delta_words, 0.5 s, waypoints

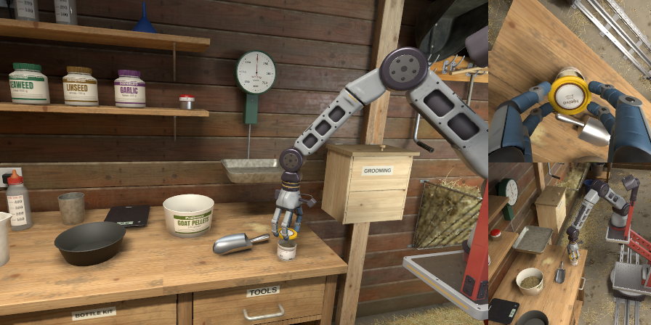R 164 426 874, 0 100 0, -59 0 -81, 55, tips 19 -35 146, 18 36 146, -18 36 146, -18 -36 146. Base. Camera 520, 1 22 98, 100 -4 0

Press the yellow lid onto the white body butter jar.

R right 3 down 14 near 3 close 15t499525493i502463488m502463488r502536489
